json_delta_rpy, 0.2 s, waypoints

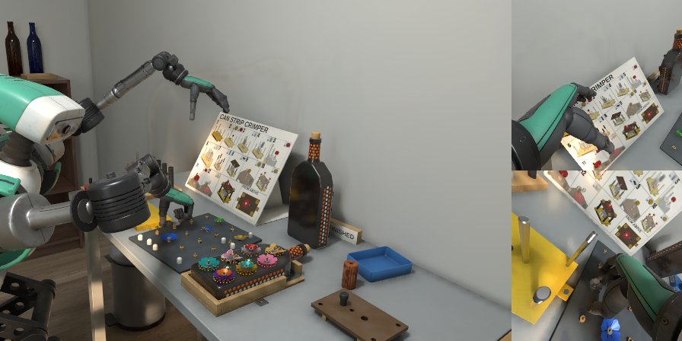R 520 26 17, 1 0 -100, 90 43 1, 13, tips 17 26 106, 18 64 108, 7 43 71, -10 41 63, -21 39 57. L 666 265 296, 20 -31 -93, -98 -4 -19, 96, tips 15 12 123, 21 -106 124, 4 -106 125, -13 -107 122, -28 -104 102. Base. Camera 354 -1146 555, 31 90 -30, 95 -31 4

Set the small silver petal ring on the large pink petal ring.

{"right": {"position": {"x": 0.3, "y": -1.4, "z": 13.5}, "rotation": {"roll": 0.0, "pitch": 0.0, "yaw": -0.5}, "grip": 0.13, "thumb": {"thumb_x": 0.0, "thumb_y": 0.6, "thumb_z": -0.4}, "index": {"index_x": 0.0, "index_y": -1.1, "index_z": -0.9}, "middle": {"middle_x": 0.0, "middle_y": 0.0, "middle_z": 0.5}, "ring": {"ring_x": 0.3, "ring_y": 0.1, "ring_z": 0.4}, "little": {"little_x": 0.2, "little_y": -0.1, "little_z": 0.3}}, "left": {"position": {"x": 0.0, "y": 0.0, "z": 0.1}}, "base": {"forward": -0.1, "left": 0.0, "turn_left": 0.0}}
